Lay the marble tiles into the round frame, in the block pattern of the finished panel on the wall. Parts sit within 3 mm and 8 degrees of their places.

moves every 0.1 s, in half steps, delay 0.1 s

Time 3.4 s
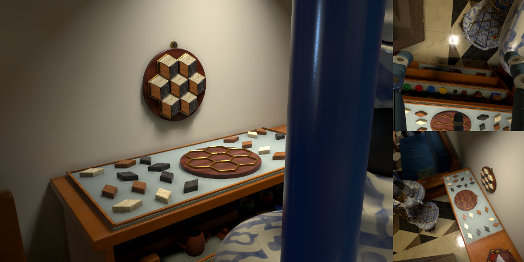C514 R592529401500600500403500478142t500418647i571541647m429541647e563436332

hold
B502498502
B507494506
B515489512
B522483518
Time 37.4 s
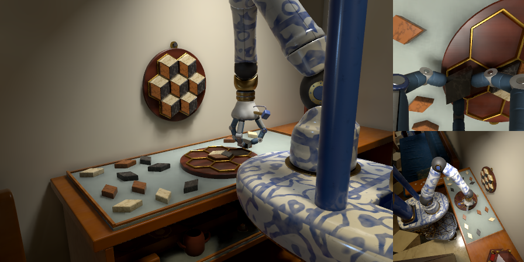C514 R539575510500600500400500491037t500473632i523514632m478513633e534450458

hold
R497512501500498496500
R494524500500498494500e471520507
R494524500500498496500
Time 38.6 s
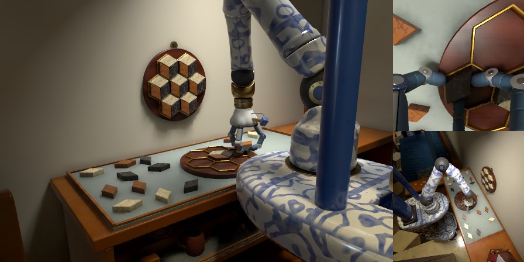C514 R539581510503600499401503490040t500471633i524515633m477514633e529454461

R500462500t500498500i503501500m496502500
R503470499
hold
hold
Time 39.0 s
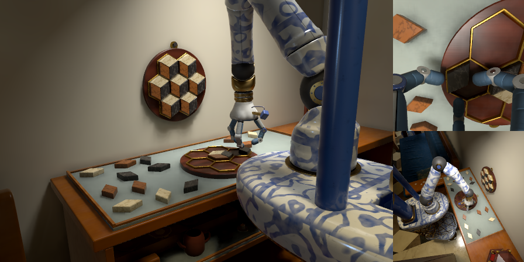C514 R539575510503600500401503490045t500469633i526516633m474516633e531451458

hold
R519494506500508500500
R543488516500514500500
R570486525500520500500
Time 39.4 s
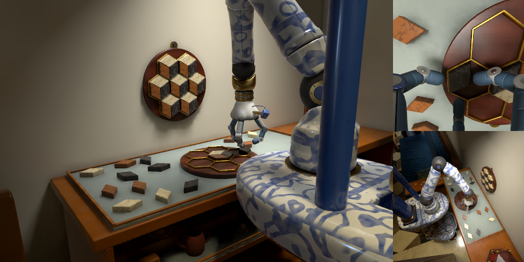C514 R541575510503600499400503492047t500469633i527516633m473516633e532451458

R590486529502524501500e526500526
R598492530502526501500
R600498531500526500500
R599500533500526500500
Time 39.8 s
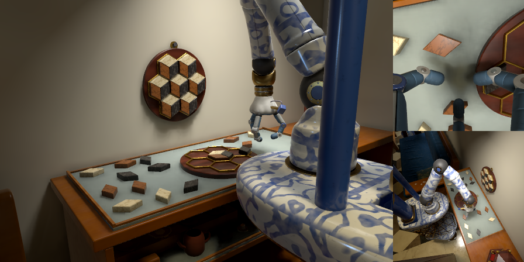C514 R558572516502600499400502509047t500469633i527516633m473516633e538451464

R599500533502528501500
R600500531502528501500e532520548
R600500531500526500500e532524548
R598500530500526500500e536526548
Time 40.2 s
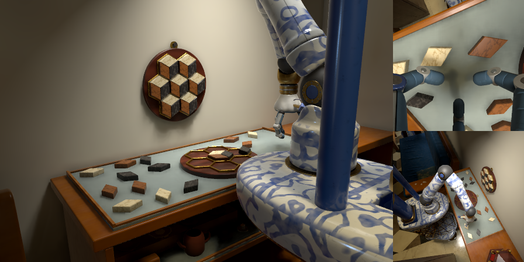C514 R580572522501600499404501529047t500469633i527516633m473516633e545455474

R594500528502526501500e540526545
R586508527502524501500e540528545
R577516523502524501500e537532541
R556520517503520499500
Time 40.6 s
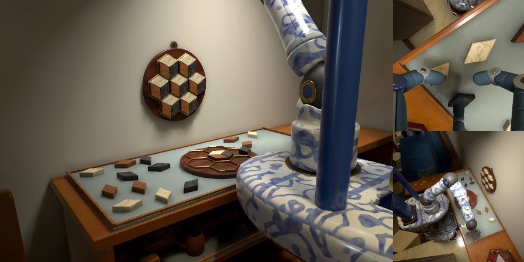C514 R600573529500600499412500547047t500469633i527516633m473516633e554461485

R535518510503514499500
R517510505
hold
R500500500500500500500
